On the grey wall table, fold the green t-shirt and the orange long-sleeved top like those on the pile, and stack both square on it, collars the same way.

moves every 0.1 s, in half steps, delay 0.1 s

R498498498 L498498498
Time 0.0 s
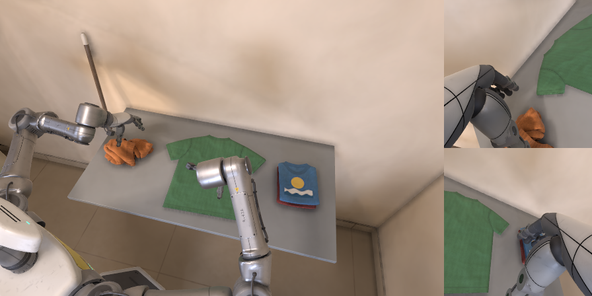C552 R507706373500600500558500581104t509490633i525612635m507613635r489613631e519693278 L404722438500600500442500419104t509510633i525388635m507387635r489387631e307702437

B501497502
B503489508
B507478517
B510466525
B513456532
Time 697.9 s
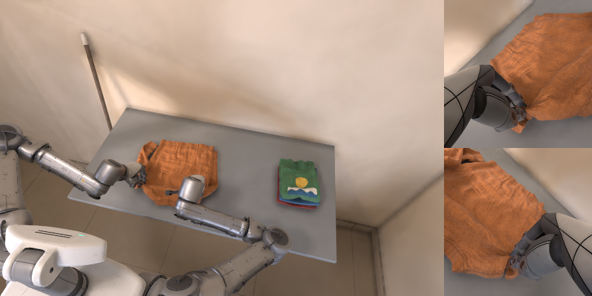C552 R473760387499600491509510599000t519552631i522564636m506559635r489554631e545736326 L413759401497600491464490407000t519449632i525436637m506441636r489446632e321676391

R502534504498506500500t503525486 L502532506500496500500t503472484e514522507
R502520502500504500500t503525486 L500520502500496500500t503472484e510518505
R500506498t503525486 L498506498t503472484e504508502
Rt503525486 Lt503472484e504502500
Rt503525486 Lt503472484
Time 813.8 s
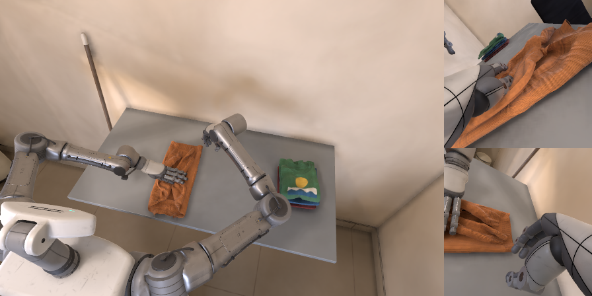C552 R491742440501600500427501568032t515527634i525575636m506575635r489576631e542710346 L435784417528596496405528515038t531394599i529345604m505334610r481344605e320706408

hold
R496498498500502500500 L498490496t499504505
R490498495500508500500 L496462498502498504500t499502502
R486498495502512502500 L494434500502498506500t499504504
R484498493502512502500 L494422498502498506500t500501501
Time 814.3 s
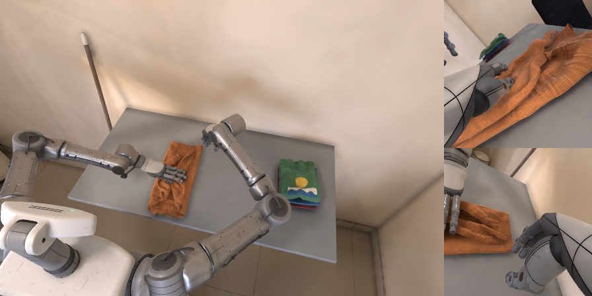C552 R490742440500600500430500571032t515527634i525575636m506575635r489576631e543710345 L434777417525597497404526515040t530396602i529345605m505334610r481344606e318701408

R483498489500514500500 L492426500500494506500t500499499
R477498485500518500500 L486438505500484508500e488456497
R471500482500522500500 L479448509499478510500
R469500478500524500500 L477452511499474512500
R467498478500524500500 L475452513499472512500
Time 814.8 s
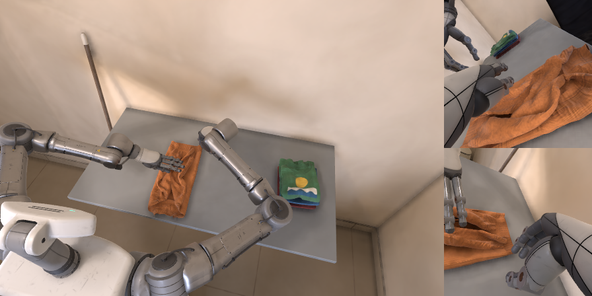C552 R485742437500600500442500581032t515527634i525575636m506575635r489576631e543711343 L431763419519598499402519503040t530396601i529345605m505334610r481344606e315692407

R469498478502524500500 L475450513499472512500
R469500478500524500500 L475452513499472512500
R469502476500524500500 L477452515499474512500
R469500478500522500500 L479456515499474510500
R471500480500518502500 L479468515498470506500
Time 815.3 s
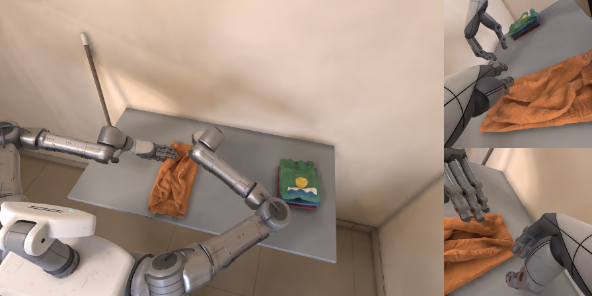C552 R476742431500600500463500593032t515527634i525575636m506575635r489576631e543715343 L423749424507600502403507475040t530395601i529345605m505334610r481344606e309685404

R473502484498516504500 L479482517496468504500
R473502484498514504500 L481488519496468504500
R471502484500514502500 L481488519496470504500
R471502482500514502500 L481486519496470502500
R473502482498516504500 L481486517496468502500e496488498
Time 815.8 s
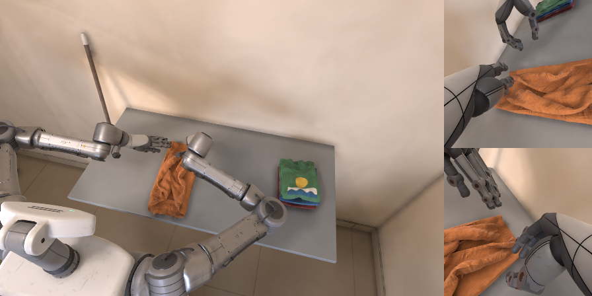C552 R470743428497600500475499597032t515527634i525575636m506575635r489576631e541718345 L419746428504600499413503451040t530395601i529345605m505334610r481344606e307685403

R473502484498516504500 L479486517496468504500e504490500
R475500487500512502500 L483488515496474504500e500492500
R486498491500506502500 L492494508498486502500
L498498502
R500498498500500500500 L500498498500500500500
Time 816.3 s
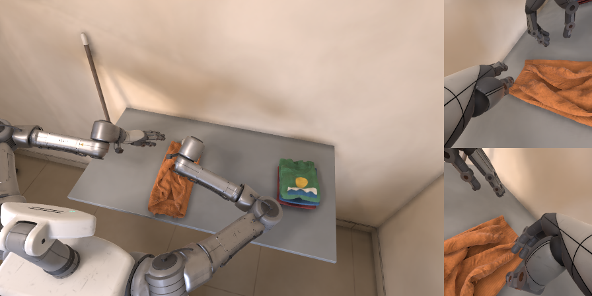C552 R464743425494600499485500599032t515527634i525575636m506575635r489576631e538721347 L415744432503600496425500433040t530395601i529345605m505334610r481344606e306683402

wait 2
Lt500501501i500501501
L500498498t496516515i499508509m500505505r500501501
Lt489551533i498522521m501520516r502510509
Lt483588534i497532525m501536521r505523518
Lt483597517i497532520m501537517r506529519
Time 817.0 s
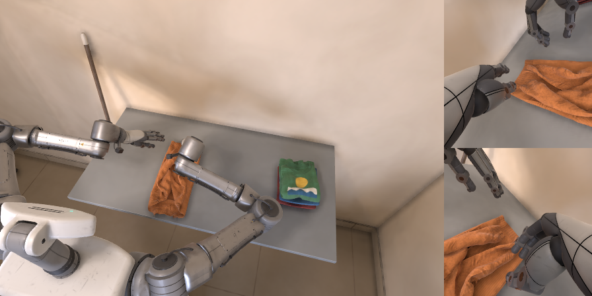C552 R464743425495600499485500599032t515527634i525575636m506575635r489576631e538721347 L415743432503600496425500433055t524424625i527358619m506347621r482349611e306683402

Li498523512m501529510r505526515
Lt495535495m501519504r503518508
Lt498513497r501514505
Lm500505500
Lr500504501 B498499500
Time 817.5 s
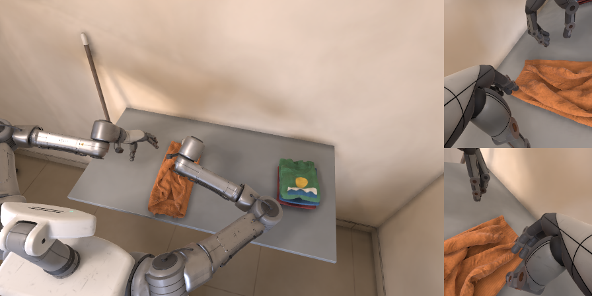C552 R464743425495600499485500599032t515527634i525575636m506575635r489576631e538721347 L415743432503600496425500433104t509508634i525387635m507386635r488382630e306683402

B488496500
B474491500
B460487500
B450483500
B445481500
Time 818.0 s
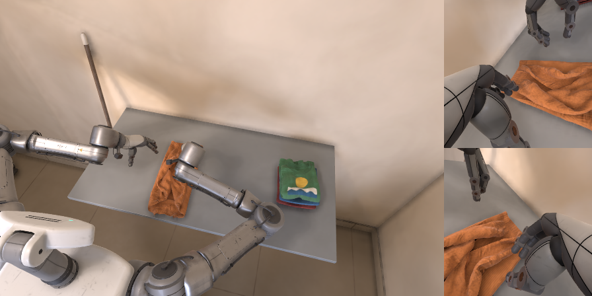C552 R465744416495600499485500599032t515527634i525575636m506575635r489576631e539720337 L416744423503600496425500433104t509510633i525388635m507387635r488387631e307683392

B447482500
B454485500
B465488500
B479493500
hold
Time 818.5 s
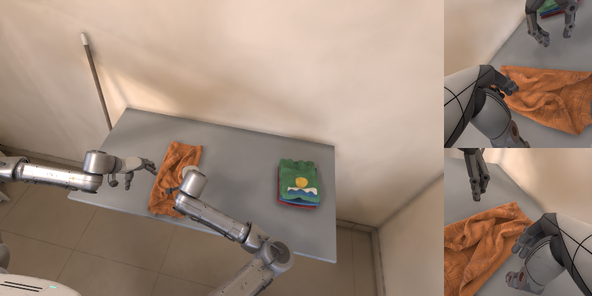C552 R468743388495600500485500599032t515527634i525575636m506575635r489576631e541721311 L419743395503600497425500433104t509510633i525388635m507387635r488387631e310683366

hold
hold
hold
hold
hold
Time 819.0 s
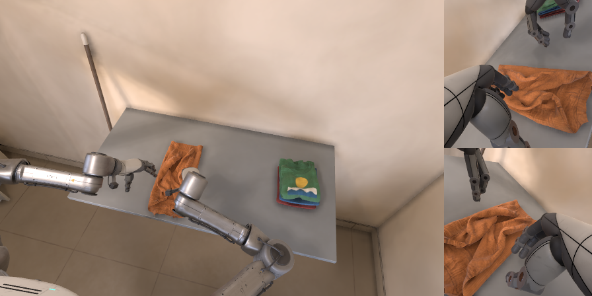C552 R468744387495600499485500599032t515527634i525575636m506575635r489576631e541721309 L419744395503600496425500433104t509510633i525388635m507387635r488387631e310683364

hold
hold
R496506502500502500500 L504506500500494500500t501496501i500503501m500502500r500502500
R490512501 L510512501500488498500t501493501i500506501m500505500r500505500
R488516503500504502500 L514516501500486498500i500506500m500505500r500505500
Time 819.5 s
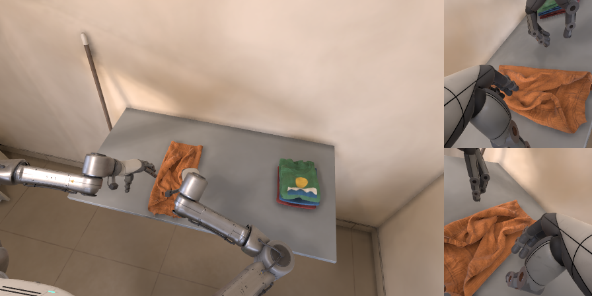C552 R468744387495600499485500599032t515527634i525575636m506575635r489576631e541721309 L419744394503600496426500432104t509510633i525388635m507387635r488387631e310683364

R488516505i500499500 L514516503498486498500t501494500i500505500m500506500r500506500
R490516505500504502500 L512516503498488498500i500503500m500507500r500507500
R490516505500504502500 L512516503500488498500t501495500i500506500m500506500r500506500
R488516503500504502500 L512516501500486498500t501494500i500508500m500507500r500507500
R488516503 L514516501500486498500t501491500i500510500m500508500r500506500
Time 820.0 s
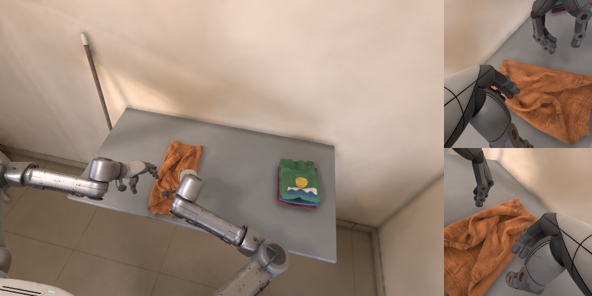C552 R465748388493600499489500599032t515527634i525574636m506575635r489576631e539725311 L422749395505600496435500424087t510500634i525397636m507397635r488397631e314689366

R488516503502504502500 L514516501500486500500t502490500i500510500m500510500r500508500
R490518503m500499500r500499500 L512518503498486500500t502489500i500510500m500511500r500509500
R490518503500504502500t500503500i500498500 L512516503498486498500t502490500i500510500m500511500r500511500
R488516505t500500501i501500500 L512516501500488498500t500496500i500502500m500501500
R488516505500504502500 L512516503500486498500t501485498i500508499m500504499r500507500
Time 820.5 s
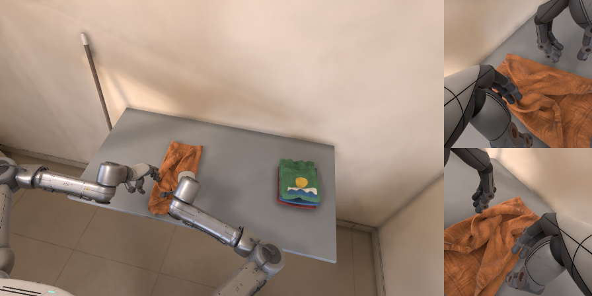C552 R462753390491600499492500600031t515527634i525574636m506574635r489575631e536729312 L426753396507600495446500416057t513486634i525413636m507412635r488409631e319694369

R488516503500504502500t500499500i500501500 L512518503500486498500t500501500i500502500m500502500r500501500
R488516503500504502500 L512516503500486498500t500499500i500506500m500507500r500503500
R490518503 L512516501498488498500t500500501i500504500m500508501r500505500
R494524504 L508524500500492500500t501494500i500505500m500510500r500509500e518514505
R498530502 L504532500t501496500i500505500m500505500r500505500
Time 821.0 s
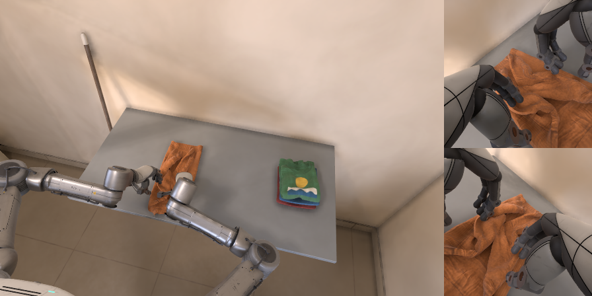C552 R458759392490599499495500600031t515527634i525574636m506574635r489575631e532733313 L430759397510599495457500410043t514480634i525421635m506420635r489418631e325700370

R500534500 L500534500500500500500t501496500i500505500m500505500r500505500
R500534500 L500534502t500497500m500502500r500503500
R500536500 L500536502r500503500
R500534502 L500534500t500498500i500502500m500501500
R500520500 L500520498t500491498i500506499m500504499r500506500
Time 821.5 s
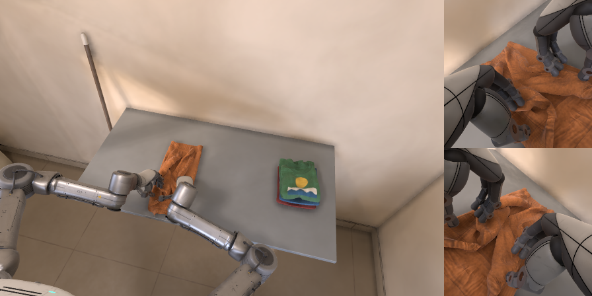C552 R458767392490599499495500600031t515527634i525574636m506574635r489575631e531738311 L430767398509599495458500409032t514474634i524426635m506426635r489425631e325705370

R500506498 Lt500498500i500499500m500501500r500501500
L498500498t500497500i500502500m500501500r500503500
Lt500495499i500503499m500502499r500504500
Lt500495499i500504499m500502499r500506500
Lt500498500i500502500m500502500
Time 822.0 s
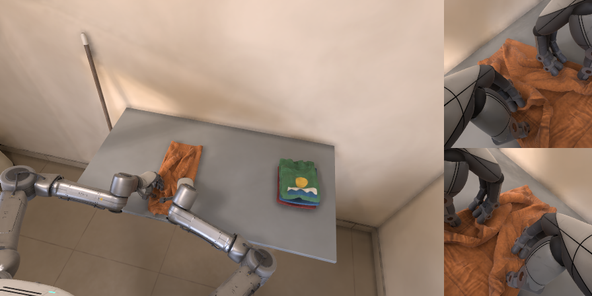C552 R459770393490599499495500600031t515527634i525574636m506574635r489575631e531739310 L430770398510599495457500410021t516468633i525431635m506429634r489430631e325708370

Lt499506501i500495501m500497501r500494500
R502498498
Lt499505501
hold
Lm500499500
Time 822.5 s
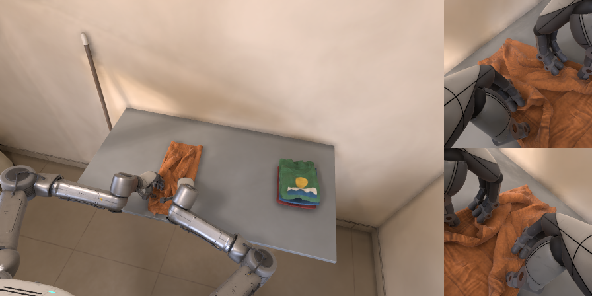C552 R459770393490599499495500600031t515527634i525574636m506574635r489575631e531739310 L430770398510599495457500410029t515472634i525427635m506427635r489426631e325708370

hold
R500500498 L500500498
R500498498 L500498498
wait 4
Rm500501501
R498502498 L500502498
hold
R498504498
L498500498
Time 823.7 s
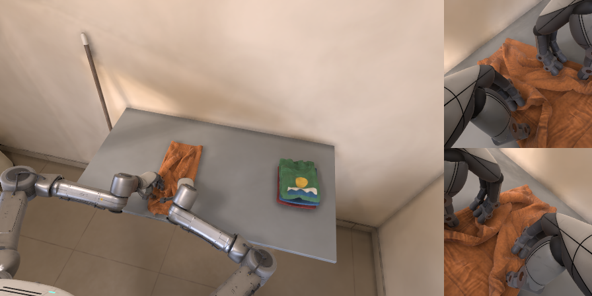C552 R459771393490599499495500600031t515527634i525574636m506575636r489575631e531739310 L430771398509599495457500410030t515473634i525427635m506426635r489426631e326708370

R500502498 L498502498
R500502498m500500499 L500502498
hold
L500502498
R500502498
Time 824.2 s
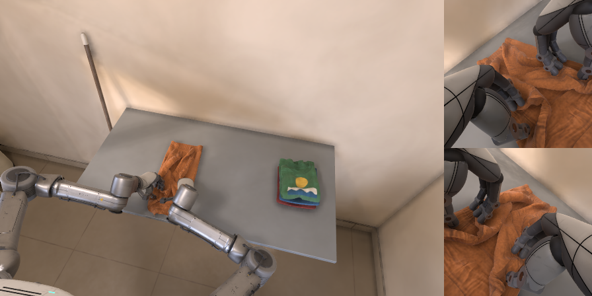C552 R459771393490599499495500600031t515527634i525574636m506574635r489575631e531740310 L430771398510599495457500410030t515473634i525427635m506426635r489426631e326708370

Rm500500501
R498502498 Li501499500
hold
R500502498
Rt500500501
R498502494 L498500496m500500501
R497502488 L499500488
R497502482 L497500482i500500501
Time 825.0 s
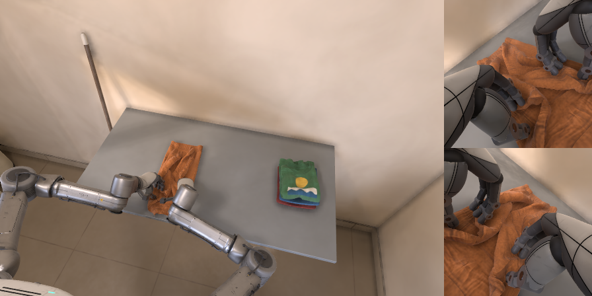C552 R459771392490599500495500600031t515527635i525574636m506574635r489575631e531740310 L430771398510599496457500410030t515473634i525426635m507426635r489426631e325709369

R495502478 L495500478
R495502478t500499500 L495502478i499500500
R495502480 L495502480
R495502480 L495502480i499501500
R495504478t500499499 L495502478i500501500m500501499
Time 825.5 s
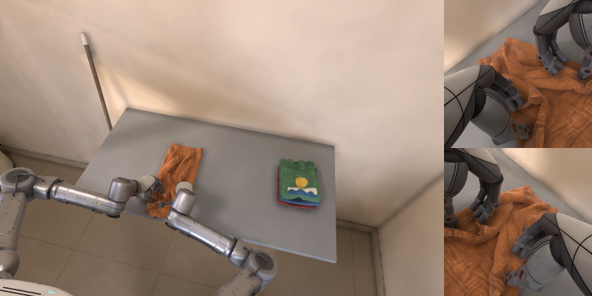C552 R458771388490599500495500600030t515528635i525574636m506575635r489575631e532741308 L429771394510599496458500409031t515473634i525425636m507426636r489426631e324710369

R495502478m500499500 L495502478
R495502480 L497504478
R495502480t500498500 L497504480
R495502480 L495502480
R495502480 L495502478i500501499
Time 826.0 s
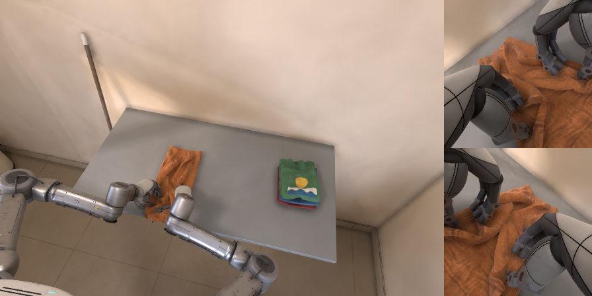C552 R457771383490599500495500600031t515527634i525574636m506574635r489575631e533743305 L428772389510599496458500409030t515472634i525426636m507426635r489426631e323711368

R495502478 L495502478
R495502478t500499501 L495502478
R495502480 L495502478
R495502480 L495504478i500501500
R495502480 L495504480
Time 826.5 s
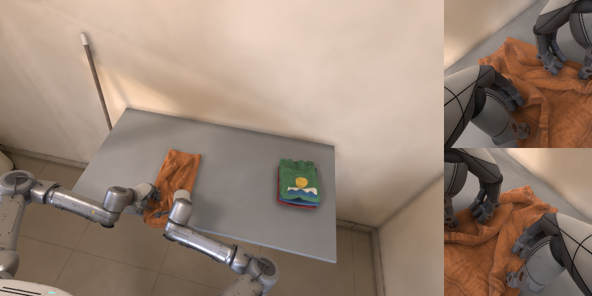C552 R456771378490599500495500600031t515527634i525574636m506574635r489575631e534744303 L427772384510599496458500409030t515472634i525426635m507426635r489426631e322712368

R497502482 L497502482m500500501
hold
hold
hold
hold
R500484500 L500484498i500500501
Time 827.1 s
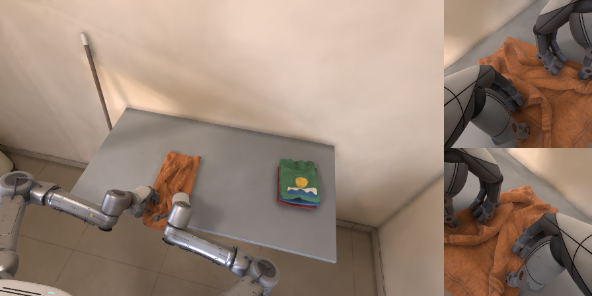C552 R455771376490599500495500600031t515527634i525574636m506574635r489575631e534744303 L427772381510599496457500410030t515472634i525426635m507426635r489426631e322713367

R500466504t500498500i500501500r500501500 L502466502t500501500m500499501r500499500
R500456506t500499500 L502456506m500499500
R501456510m500501500 L503454510i500499500
R506460528500502500500 L506458528
R511466549 L509466549500502502500e510462509
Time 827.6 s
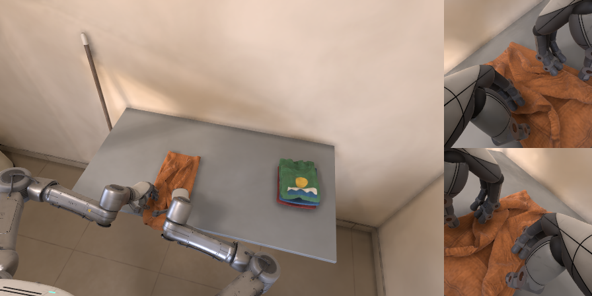C552 R455764377490599499495500600032t514526634i525575636m506574635r489575631e534740306 L427764383510599495457500410031t515473634i525426636m507425636r489425631e322708368

R513470559500502500500t500501500 L510470561e514462509
R512470561 L512472563500502500500
R511470559500502500500 L512470561
R511472557 L511472559
R513482559502502500500 L510482561
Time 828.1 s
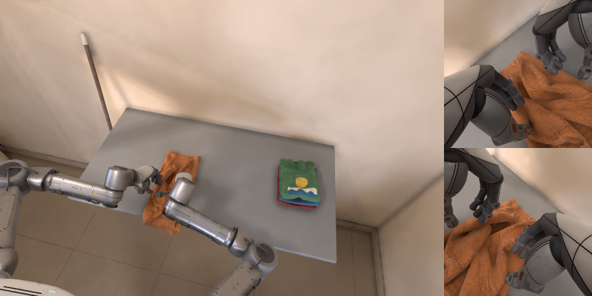C552 R459756392490599498496501600032t515527634i525575636m506575635r489576631e531733314 L430756398509599495456499410032t515473634i525425636m507425636r489425631e325699370

R514492561i500499500 L512492563500502498500
R514498563 L512498563e526498508
R514500561 L512498563e528496508
R514500561502502500500 L512498563e532500508
R514498561m500499500r500499500 L512498563502500500500t500499500i500501500m500501500r500501500e534498508
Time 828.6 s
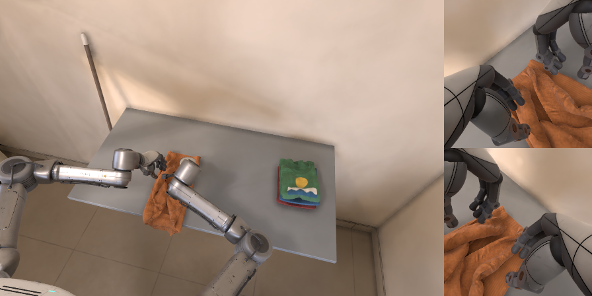C552 R463754410490599499497501600032t515527634i525574636m506575635r489576631e525728322 L433754417509599494455498411032t515473634i525425636m507425636r489425631e331697372

R512498561e474484529 L512498563
R512500561e472480530 L512498563
R512498563502502500500 L514496563502502500500
R514502561 L512502561
R513508557 L513510557
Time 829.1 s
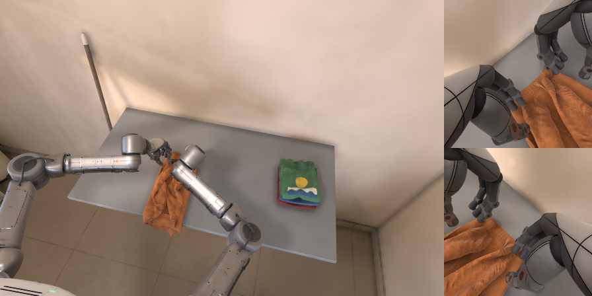C552 R466754427489599498498501600031t515527634i525574636m506574635r489575631e518723330 L437754434508599494454498411030t515472634i525426636m507426636r489426631e342696374

R511520551 L511520553
R509526549 L509526549
R511528549 L509526549
R511526549 L511526549
R509526545 L511524545
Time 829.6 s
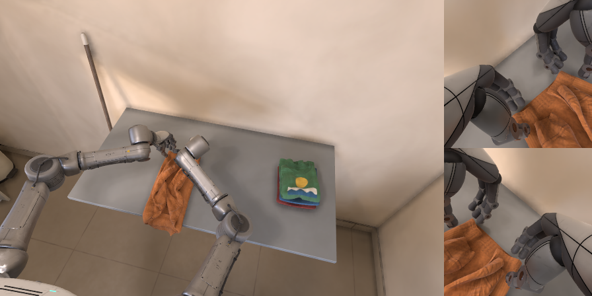C552 R469760442489599499498501600031t515527634i525574636m506574635r489575631e508721336 L440760449508599494454498411030t515472634i525426636m507426636r489426631e354701375

R506516528 L506514526
L502504506
hold
hold
hold
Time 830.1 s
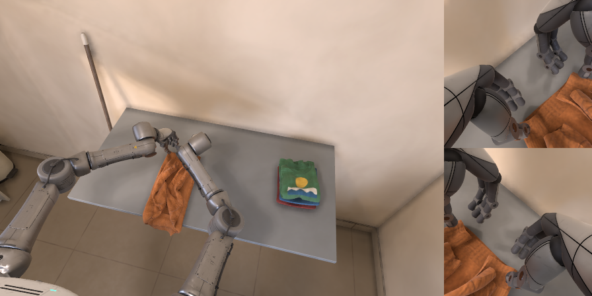C552 R470763447489599499499501600031t515527634i525574636m506574635r489575631e504721338 L441763454509599494454499411030t515472634i525426636m507426636r489426631e358702375

hold
hold
L500500496
hold
hold
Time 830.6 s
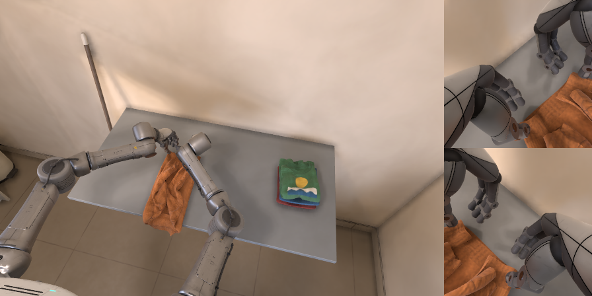C552 R470763447489599499499501600031t515527634i525574636m506574635r489575631e504721338 L441763454509599494454499411030t515472634i525426636m507426636r489426631e358702375

hold
R498508496 L498508496
R498518496 L498518496
R498526496 L496524496
R498524496 L496524496e510514497
R498524496 L498524496e512512497
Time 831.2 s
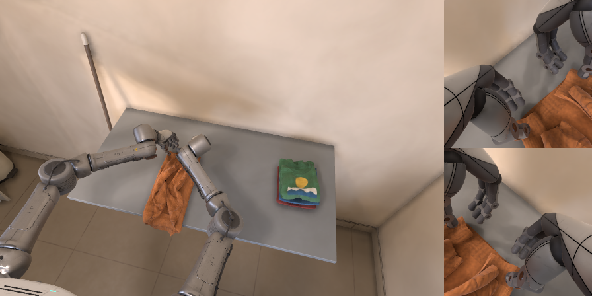C552 R470766447489599499499501600031t515527634i525574636m506574635r489575631e504723337 L441767454509599494454499411030t515472634i525426636m507426636r489426631e358705375

R498520496 L498522496
R498514496
L498502496
hold
hold
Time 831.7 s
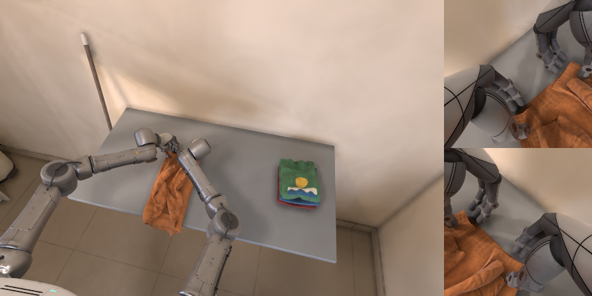C552 R470771447489599499499501600031t515527634i525574636m506574635r489575631e503725337 L441772454509599494454499411030t515472634i525426636m507426636r489426631e358706374

hold
Lt500501500
hold
L498496496
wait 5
R500500496 L500500498
R498502496 L500504496
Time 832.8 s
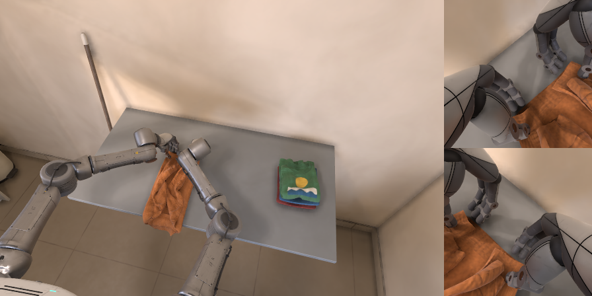C552 R470771447489599499499501600031t515527634i525574636m506574635r489575631e503725337 L441771453509599494454499411031t515473634i525426636m507426636r489426631e358706374

R498502496 L500504496
R498502496t500501500 L498504496
hold
R500502498
L500504496
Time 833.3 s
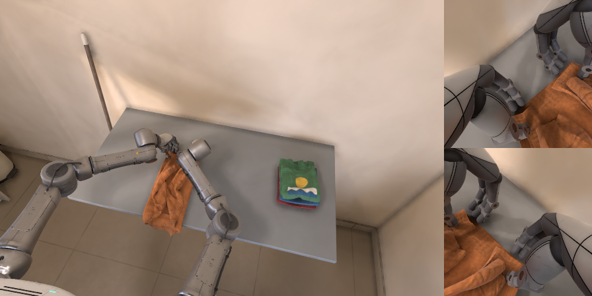C552 R470772447489599499499501600030t515528634i525574636m506574635r489575631e503725337 L441772453509599494454499411030t515472634i525426636m507426636r489426631e358707374

R498504498 L500506496
hold
Rt500500499
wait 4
Rt500500501
hold
R500504498
R500506498
